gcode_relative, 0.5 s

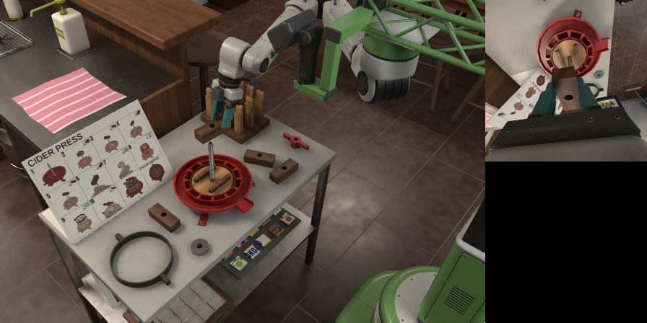R 724 220 284, 4 29 -96, -99 12 0, 41. Base. Camera -80 1005 1172, 49 -54 -69, -74 -67 0

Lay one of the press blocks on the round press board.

G91 G1 X-6.1 Y20.9 Z0.3 A-0.1 B-0.3 C5.7 S31.4
